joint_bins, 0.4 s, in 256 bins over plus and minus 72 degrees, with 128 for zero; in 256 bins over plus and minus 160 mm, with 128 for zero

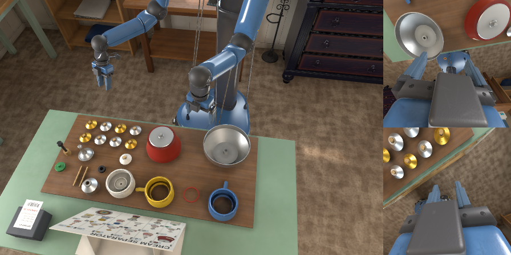R joints 19 13 79 6 -76 -19, 559 -360 166, 30 0 -96, -1 -100 0, 40. L joints -3 19 92 0 -112 3, 543 192 278, 0 0 -100, 0 -100 0, 94. Torso joints 845. Base. Camera 1104 539 1197, -45 -32 -84, -53 85 -4

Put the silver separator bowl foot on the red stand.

128 129 126 128 129 128 108 128 129 127 128 128 128 255 128 145 114 132
